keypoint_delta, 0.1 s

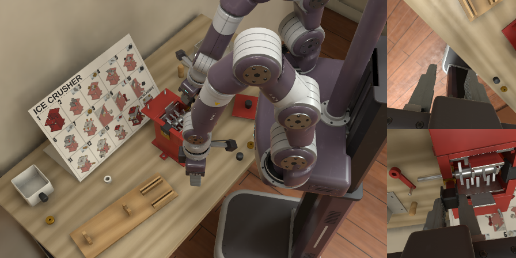R -18 1165 921, -23 95 21, -65 1 -76, 23. L 6 1121 618, 0 100 0, 8 0 100, 44. Base. Camera 1364, 0 83 56, 100 0 0

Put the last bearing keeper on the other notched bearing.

R500504501488501482516501517 L500500500 B500500500
